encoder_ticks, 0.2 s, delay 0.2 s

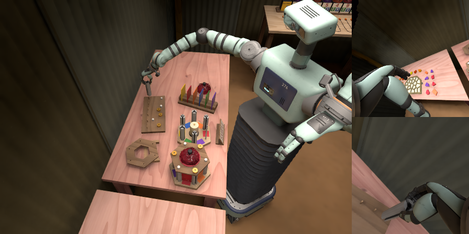R joints 50 83 -73 68 84 -42 57, 495 -623 1048, 0 0 -100, 82 -57 0, 22, tips 13 21 104, 20 56 105, 5 55 106. L joints 119 86 -68 86 141 -122 72, 422 341 1529, 0 0 -100, -100 0 0, 81, tips 13 10 103, 18 -89 104, 3 -90 105. Torso joints 412. Base. Camera 791 481 1987, -27 -60 -76, -90 44 -3
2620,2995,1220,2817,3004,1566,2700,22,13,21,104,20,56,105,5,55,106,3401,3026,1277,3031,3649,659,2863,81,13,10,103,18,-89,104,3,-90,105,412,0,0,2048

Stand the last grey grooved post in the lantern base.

2647,3093,1224,3045,3019,1575,2624,8,14,39,99,19,49,103,5,46,102,3398,3027,1278,3032,3647,662,2862,81,13,10,103,18,-89,104,3,-90,105,412,0,0,2048
